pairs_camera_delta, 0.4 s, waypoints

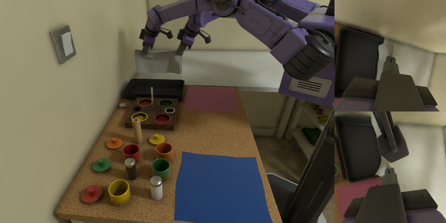R 61 -295 1057, -34 48 81, 10 -83 54, 2. L -114 -303 1077, -34 48 81, 10 -84 54, 2. Base. Camera 532, -3 -84 -55

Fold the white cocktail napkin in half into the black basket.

R: position x=-4 y=+8 z=+53 rotation rx=+8.9 ry=-1.1 rz=-0.1 grip=+1 | L: position x=-9 y=+8 z=+53 rotation rx=+9.0 ry=-1.2 rz=+0.1 grip=+1 | base forward=+0 left=+0 turn_left=+0.0
